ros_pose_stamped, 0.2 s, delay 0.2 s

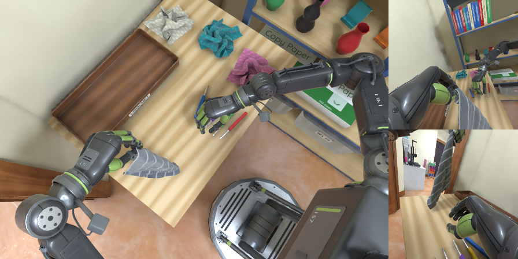R 463 -108 94, 0 55 -83, 73 57 38, 14, tips 15 32 124, 21 62 125, 4 61 125, -13 62 122, -28 64 109. L 542 85 340, -22 -46 -86, -35 86 -37, 0, tips 15 -43 123, 20 -55 125, 5 -49 124, -13 -47 122, -28 -50 109. Base. Camera 375 97 933, 14 -21 -97, -81 -59 1
right_pose: {position: {x: 0.4627, y: -0.1082, z: 0.0944}, orientation: {x: -0.381, y: -0.878, z: -0.266, w: 0.114}}
right_gripper: {position: 0.0144}
right_thumb: {thumb_x: 0.0147, thumb_y: 0.0321, thumb_z: 0.1240}
right_index: {index_x: 0.0211, index_y: 0.0616, index_z: 0.1251}
right_middle: {middle_x: 0.0038, middle_y: 0.0614, middle_z: 0.1254}
right_ring: {ring_x: -0.0126, ring_y: 0.0622, ring_z: 0.1216}
right_little: {little_x: -0.0276, little_y: 0.0639, little_z: 0.1092}
left_pose: {position: {x: 0.5424, y: 0.0852, z: 0.3404}, orientation: {x: 0.152, y: -0.952, z: 0.220, w: 0.150}}
left_gripper: {position: 0.0000}
left_thumb: {thumb_x: 0.0154, thumb_y: -0.0429, thumb_z: 0.1234}
left_index: {index_x: 0.0204, index_y: -0.0551, index_z: 0.1253}
left_middle: {middle_x: 0.0046, middle_y: -0.0489, middle_z: 0.1242}
left_ring: {ring_x: -0.0127, ring_y: -0.0473, ring_z: 0.1216}
left_little: {little_x: -0.0276, little_y: -0.0497, little_z: 0.1092}
base: {forward: 0.0000, left: 0.0000, turn_left: 0.000}

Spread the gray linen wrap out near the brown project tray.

right_pose: {position: {x: 0.4635, y: -0.1108, z: 0.0992}, orientation: {x: -0.381, y: -0.878, z: -0.266, w: 0.114}}
right_gripper: {position: 0.0205}
right_thumb: {thumb_x: 0.0147, thumb_y: 0.0288, thumb_z: 0.1239}
right_index: {index_x: 0.0210, index_y: 0.0637, index_z: 0.1252}
right_middle: {middle_x: 0.0038, middle_y: 0.0640, middle_z: 0.1250}
right_ring: {ring_x: -0.0126, ring_y: 0.0656, ring_z: 0.1216}
right_little: {little_x: -0.0276, little_y: 0.0667, little_z: 0.1092}
left_thumb: {thumb_x: 0.0164, thumb_y: -0.0536, thumb_z: 0.1198}
left_index: {index_x: 0.0201, index_y: -0.0484, index_z: 0.1229}
left_middle: {middle_x: 0.0039, middle_y: -0.0471, middle_z: 0.1233}
left_ring: {ring_x: -0.0126, ring_y: -0.0480, ring_z: 0.1218}
left_little: {little_x: -0.0275, little_y: -0.0496, little_z: 0.1092}
base: {forward: 0.0000, left: -0.0001, turn_left: 0.000}
